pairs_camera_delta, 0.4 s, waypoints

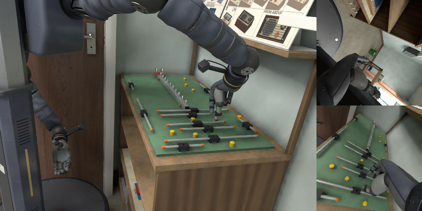R 181 26 822, -11 93 36, -7 -37 93, 21, tips 15 22 124, 15 72 125, 6 44 74, -10 40 66, -21 39 60. L -383 197 994, 11 -10 -99, -40 -92 5, 96, tips 15 12 123, 21 -106 124, 4 -106 125, -13 -107 122, -28 -104 102. Base. Camera 1217, 9 -92 -38

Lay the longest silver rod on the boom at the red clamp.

R: position x=+2 y=+38 z=-18 rotation rx=+2.3 ry=-9.8 rz=-5.0 grip=-1 thumb thumb_x=+0 thumb_y=+0 thumb_z=+0 index index_x=+1 index_y=+0 index_z=+0 middle middle_x=+0 middle_y=+0 middle_z=+1 ring ring_x=+1 ring_y=+0 ring_z=+0 little little_x=+0 little_y=+1 little_z=-1 | L: position x=+0 y=-1 z=+1 | base forward=-1 left=+0 turn_left=+0.0
